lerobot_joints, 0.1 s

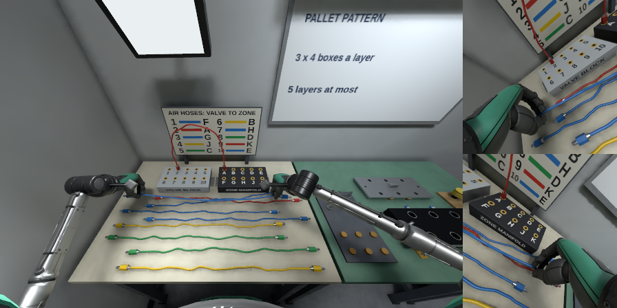R joints 31 52 -55 114 23 -66 59, 455 -178 89, 0 2 -100, 100 -1 0, 1, tips 15 37 126, 25 53 126, 6 54 127, -10 42 56, -22 42 51. L joints -2 26 12 107 30 -71 -3, 452 369 93, 0 -2 -100, -100 0 0, 2, tips 16 -40 123, 23 -58 124, 6 -57 124, -10 -43 56, -22 -42 51. Torso joints 399. Base. Head 0 40. Camera 90 0 617, 76 0 -65, 0 -100 0
{"right_j1.pos": 30.6, "right_j2.pos": 52.2, "right_j3.pos": -54.6, "right_j4.pos": 114.0, "right_j5.pos": 23.3, "right_j6.pos": -65.7, "right_j7.pos": 58.9, "right_grip.pos": 1, "right_thumb_x.pos": 15.1, "right_thumb_y.pos": 37.5, "right_thumb_z.pos": 125.9, "right_index_x.pos": 24.7, "right_index_y.pos": 53.2, "right_index_z.pos": 126.4, "right_middle_x.pos": 6.2, "right_middle_y.pos": 54.1, "right_middle_z.pos": 126.5, "right_ring_x.pos": -10.2, "right_ring_y.pos": 42.5, "right_ring_z.pos": 56.0, "right_little_x.pos": -21.9, "right_little_y.pos": 41.7, "right_little_z.pos": 51.0, "left_j1.pos": -2.5, "left_j2.pos": 25.8, "left_j3.pos": 12.4, "left_j4.pos": 107.2, "left_j5.pos": 30.1, "left_j6.pos": -70.8, "left_j7.pos": -3.0, "left_grip.pos": 3, "left_thumb_x.pos": 15.5, "left_thumb_y.pos": -40.2, "left_thumb_z.pos": 122.6, "left_index_x.pos": 22.9, "left_index_y.pos": -57.8, "left_index_z.pos": 124.4, "left_middle_x.pos": 5.9, "left_middle_y.pos": -57.5, "left_middle_z.pos": 124.4, "left_ring_x.pos": -10.0, "left_ring_y.pos": -43.3, "left_ring_z.pos": 55.7, "left_little_x.pos": -21.9, "left_little_y.pos": -41.6, "left_little_z.pos": 50.5, "t1.pos": 399.4, "forward.pos": 0.0, "left.pos": 0.0, "turn_left.pos": 0.0, "pan.pos": 0.0, "tilt.pos": 40.1}

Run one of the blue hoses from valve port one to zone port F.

{"right_j1.pos": 35.3, "right_j2.pos": 46.9, "right_j3.pos": -54.0, "right_j4.pos": 103.7, "right_j5.pos": 26.4, "right_j6.pos": -63.4, "right_j7.pos": 52.9, "right_grip.pos": 0, "right_thumb_x.pos": 16.1, "right_thumb_y.pos": 53.9, "right_thumb_z.pos": 120.5, "right_index_x.pos": 22.6, "right_index_y.pos": 45.0, "right_index_z.pos": 123.6, "right_middle_x.pos": 5.7, "right_middle_y.pos": 47.0, "right_middle_z.pos": 123.1, "right_ring_x.pos": -10.4, "right_ring_y.pos": 42.7, "right_ring_z.pos": 55.8, "right_little_x.pos": -21.5, "right_little_y.pos": 41.5, "right_little_z.pos": 51.2, "left_j1.pos": 7.8, "left_j2.pos": 25.4, "left_j3.pos": 7.0, "left_j4.pos": 97.6, "left_j5.pos": 27.8, "left_j6.pos": -69.4, "left_j7.pos": -2.5, "left_grip.pos": 0, "left_thumb_x.pos": 15.5, "left_thumb_y.pos": -43.6, "left_thumb_z.pos": 121.3, "left_index_x.pos": 23.1, "left_index_y.pos": -55.5, "left_index_z.pos": 123.6, "left_middle_x.pos": 5.7, "left_middle_y.pos": -55.8, "left_middle_z.pos": 123.2, "left_ring_x.pos": -10.4, "left_ring_y.pos": -42.9, "left_ring_z.pos": 55.8, "left_little_x.pos": -21.2, "left_little_y.pos": -41.0, "left_little_z.pos": 51.1, "t1.pos": 399.3, "forward.pos": -0.1, "left.pos": -0.1, "turn_left.pos": 0.0, "pan.pos": 0.1, "tilt.pos": 40.1}
